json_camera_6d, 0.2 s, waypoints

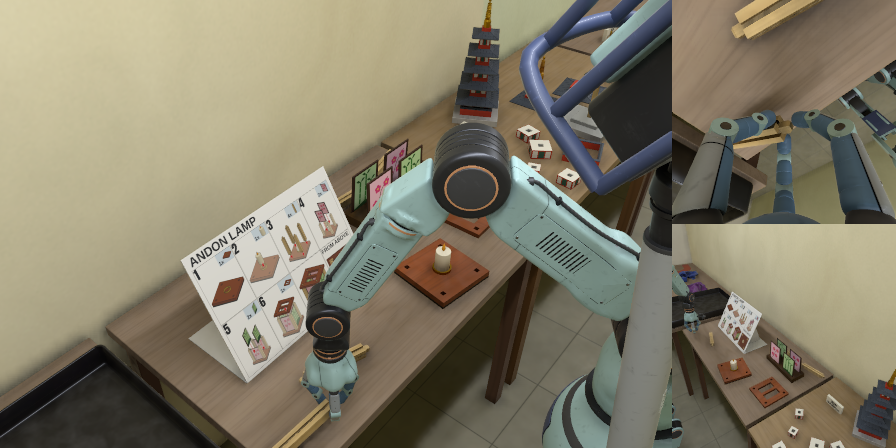R -7 336 1237, 2 77 63, 92 23 -31, 23, tips 0 -20 147, 15 10 146, -18 11 146. Base. Camera 1104, -2 -77 -63
{"arm": {"position": [-0.007, 0.336, 1.237], "rotation": [0.382, -0.591, 0.710, 0.924, 0.228, -0.307], "gripper": 0.023, "thumb": [0.000, -0.020, 0.147], "index": [0.015, 0.010, 0.146], "middle": [-0.018, 0.011, 0.146]}, "base": [0.000, 0.000, 0.000]}

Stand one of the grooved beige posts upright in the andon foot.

{"arm": {"position": [-0.028, 0.319, 1.210], "rotation": [0.382, -0.591, 0.710, 0.924, 0.226, -0.308], "gripper": 0.019, "thumb": [0.000, -0.017, 0.146], "index": [0.016, 0.009, 0.146], "middle": [-0.016, 0.008, 0.145]}, "base": [0.000, 0.000, 0.000]}
